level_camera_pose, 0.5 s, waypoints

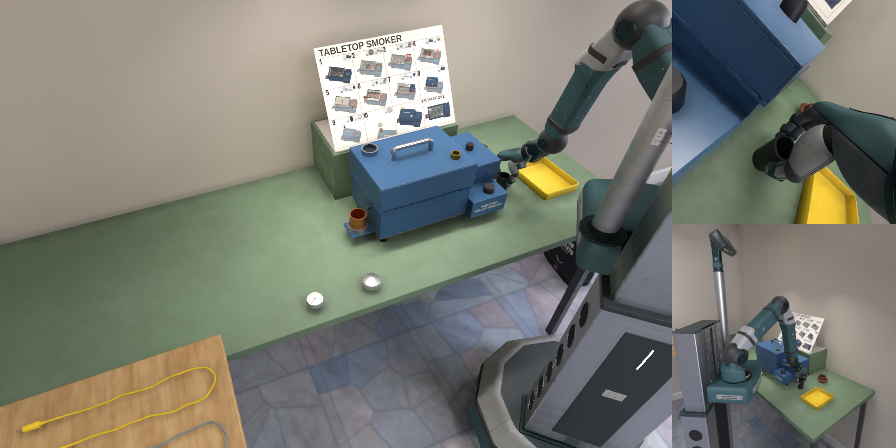R 515 909 1145, 0 100 0, -43 0 90, 35, tips 15 21 125, 24 70 125, 7 70 125. Base. Camera 960, -2 69 72, 100 3 0
R629727536500600500457500590035t500500500i500500500m500500500 B500500500

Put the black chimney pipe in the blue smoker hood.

R629715536500600500457500590017t503532490i498483496m499485495
